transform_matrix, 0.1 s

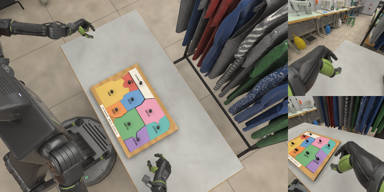R 307 -434 118, 0 64 -77, 100 0 0, 17, tips 15 24 125, 15 69 126, 6 43 74, -10 40 66, -22 38 59. L 518 291 120, 40 -50 -77, -78 -62 0, 17, tips 15 -24 125, 15 -69 126, 7 -43 74, -10 -40 66, -21 -39 60. Base. Camera 211 -477 1336, 21 24 -95, 74 -67 0
right matrix: -0.003 1.000 0.003 0.307 0.766 0.000 0.643 -0.434 0.643 0.004 -0.766 0.118; gripper: 0.017; thumb: 0.015 0.024 0.125; index: 0.015 0.069 0.126; middle: 0.006 0.043 0.074; ring: -0.010 0.040 0.066; little: -0.022 0.038 0.059
left matrix: 0.478 -0.782 0.400 0.518 -0.600 -0.623 -0.501 0.291 0.642 -0.001 -0.767 0.120; gripper: 0.017; thumb: 0.015 -0.024 0.125; index: 0.015 -0.069 0.126; middle: 0.007 -0.043 0.074; ring: -0.010 -0.040 0.066; little: -0.021 -0.039 0.060
base: 0.000 0.000 0.000

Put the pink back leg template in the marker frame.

right matrix: 0.044 0.999 0.030 0.294 0.760 -0.053 0.648 -0.447 0.648 -0.006 -0.761 0.119; little: -0.021 0.038 0.059
left matrix: 0.479 -0.781 0.400 0.518 -0.600 -0.624 -0.501 0.291 0.641 0.000 -0.767 0.120; ring: -0.010 -0.041 0.066
